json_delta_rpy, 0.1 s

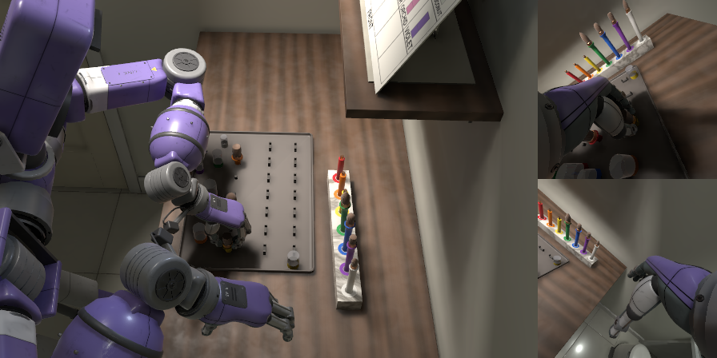R 430 -300 262, 0 0 -100, 100 -1 0, 96, tips 15 -12 123, 21 106 124, 4 106 125, -13 107 122. L 417 5 37, 0 0 -100, -100 5 0, 19, tips 15 -25 124, 24 -58 125, 6 -61 125, -10 -40 66. Base. Camera 422 -679 1055, 8 64 -77, 99 -14 -1

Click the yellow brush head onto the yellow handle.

{"left": {"position": {"x": 0.1, "y": 0.0, "z": 0.5}, "grip": 0.02, "thumb": {"thumb_x": 0.5, "thumb_y": -2.0, "thumb_z": -0.5}, "ring": {"ring_x": 0.0, "ring_y": 0.0, "ring_z": -1.6}}}
